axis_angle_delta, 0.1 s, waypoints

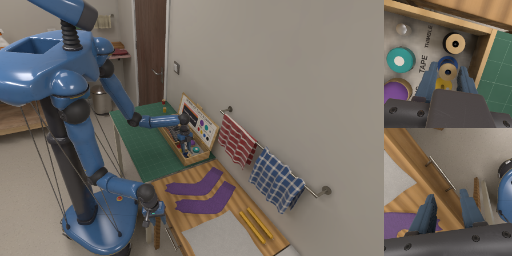R 439 -410 92, 26 0 -97, -97 1 -26, 40. L 581 130 64, 14 -22 -97, -86 -51 -1, 36. Base. Camera 468 -1004 1108, 9 79 -60, 99 -4 10

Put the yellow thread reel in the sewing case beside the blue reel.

right position: 0.0 0.0 0.0
left position: -1.0 1.0 3.0; rotation: -0.22 0.37 0.90 0.5
base: 0.0 0.1 0.0
